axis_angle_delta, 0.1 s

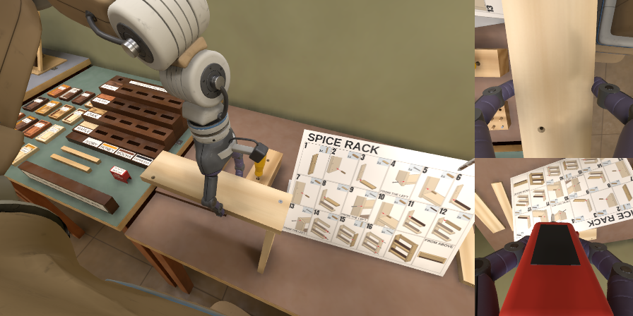R 448 -149 468, 25 1 -97, 10 99 3, 34, tips 0 -26 145, 0 25 146. L 293 185 265, 2 -17 -98, -99 -13 0, 72, tips 0 45 145, 0 -44 146. Base. Camera 86 42 642, 57 35 -74, 52 -86 0

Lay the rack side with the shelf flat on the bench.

right position: 0.0 0.1 0.1; rotation: -0.81 -0.57 -0.14 0.1; gripper: 1.9; thumb: 0.0 4.0 -2.0; index: 0.0 -5.2 -3.5
left position: -0.3 2.2 0.2; rotation: 0.99 0.15 -0.01 3.2; gripper: 5.8; thumb: 0.0 -4.4 -1.3; index: 0.0 6.3 -2.9
base: 0.0 0.0 0.0
